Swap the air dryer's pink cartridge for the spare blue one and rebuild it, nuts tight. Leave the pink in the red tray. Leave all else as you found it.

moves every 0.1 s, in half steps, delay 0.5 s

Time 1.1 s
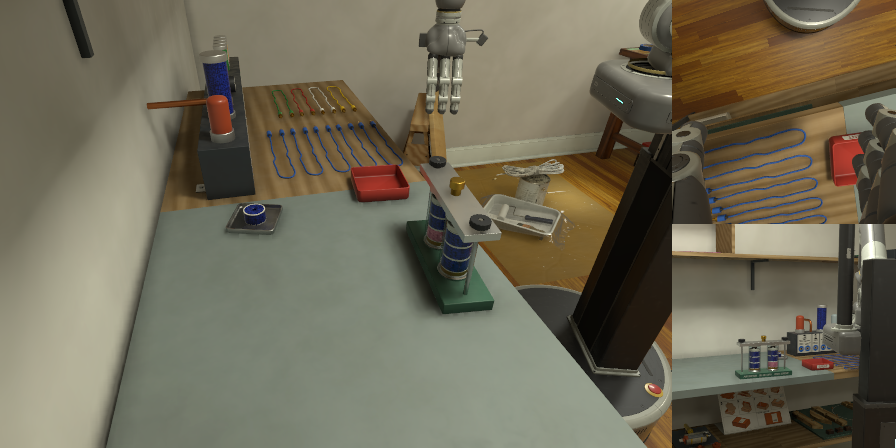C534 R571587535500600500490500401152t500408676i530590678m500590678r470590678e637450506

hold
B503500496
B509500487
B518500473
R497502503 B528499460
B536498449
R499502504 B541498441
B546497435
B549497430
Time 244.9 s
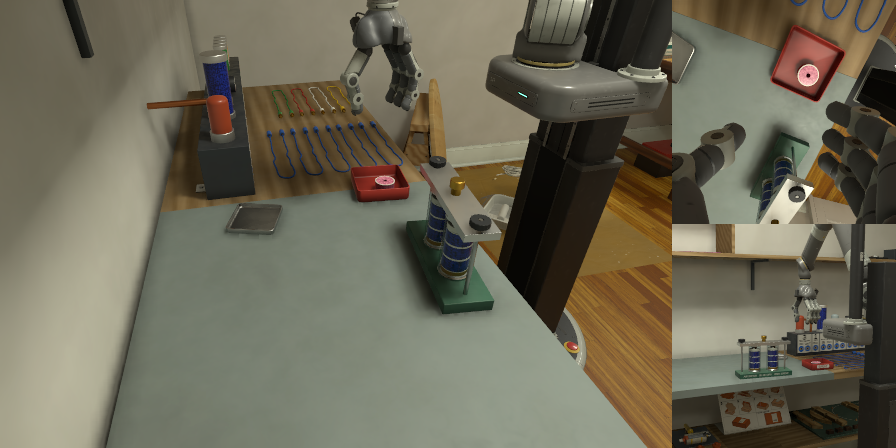C534 R525571474500600500588500547080t500448676i530550678m500551678r470550678e605445483

hold
hold
hold
hold
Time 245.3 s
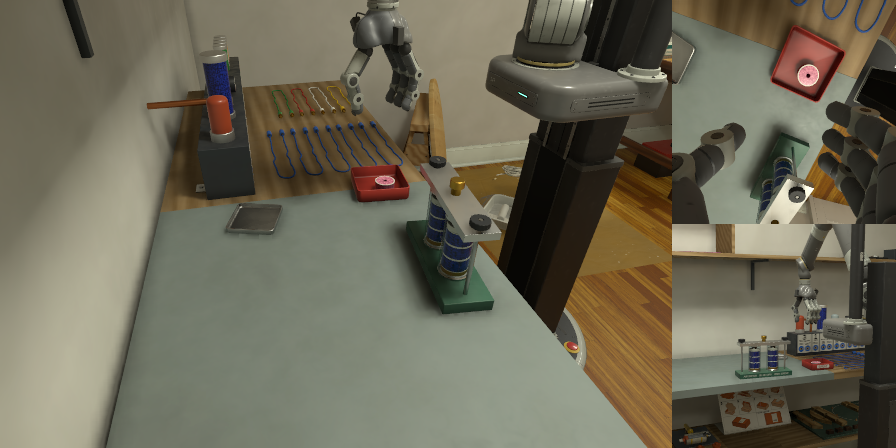C534 R525571474500600500588500547080t500448676i530550678m500551678r470550678e605445483

hold
hold
hold
hold
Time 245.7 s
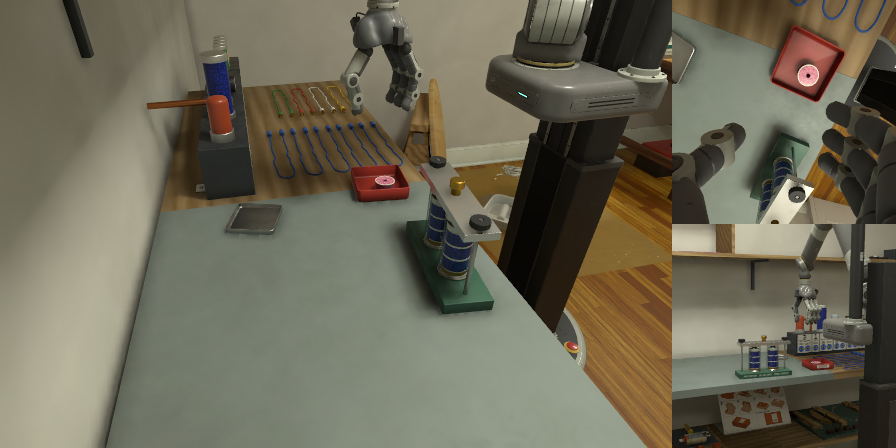C534 R525571474500600500588500547080t500448676i530550678m500551678r470550678e605445483

done
